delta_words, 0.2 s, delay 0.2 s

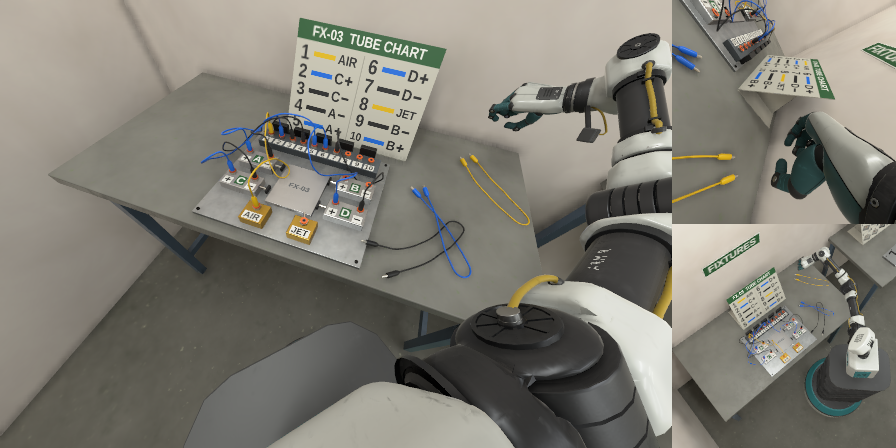R 477 335 573, -1 88 48, -92 -20 34, 11, tips 17 29 107, 17 66 108, 6 43 74, -10 40 66, -21 39 59. Base. Head -27 48. Camera 487, 6 84 55, 100 -7 0

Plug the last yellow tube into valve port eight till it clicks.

R left 11 down 50 away 8 tipaway 17 ccw 15 tipright 11 open 1t500500500i500500500m500500500r500500499l499500499 B500500500
